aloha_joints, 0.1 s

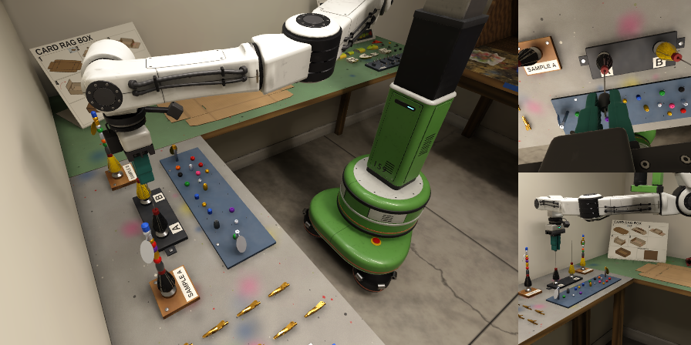R joints -33 84 87 50 -83 -88 -18, 966 42 1030, 0 0 -100, 0 -100 0, 13. Torso joints 506. Base. Camera 1029 573 1447, -42 -63 -65, -84 55 0
[-0.570, 1.458, 1.511, 0.879, -1.445, -1.545, -0.306, 0.14, 0.506, 0.000, 0.000, 0.000]

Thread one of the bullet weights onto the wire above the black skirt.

[-0.561, 1.406, 1.517, 0.854, -1.410, -1.501, -0.292, 0.00, 0.506, 0.000, 0.000, 0.000]
